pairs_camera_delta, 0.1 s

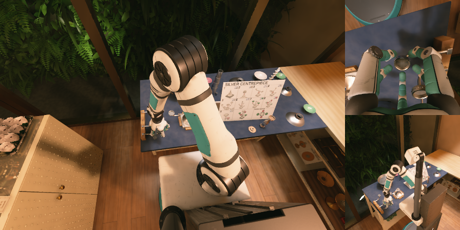R -89 106 901, 0 53 85, -51 -73 46, 52, tips 0 -34 147, 32 -11 147, 20 28 147, -20 28 147, -33 -11 146. Base. Camera 896, 0 -53 -85

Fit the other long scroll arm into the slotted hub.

position x=+0 y=+2 z=+2 rotation rx=+0.1 ry=-0.1 rz=+0.0 grip=-1 thumb thumb_x=+0 thumb_y=+0 thumb_z=+0 index index_x=+0 index_y=+0 index_z=+0 middle middle_x=+0 middle_y=+0 middle_z=-1 ring ring_x=-1 ring_y=+0 ring_z=+0 little little_x=+0 little_y=+0 little_z=+0 | base forward=+0 left=+0 turn_left=+0.0
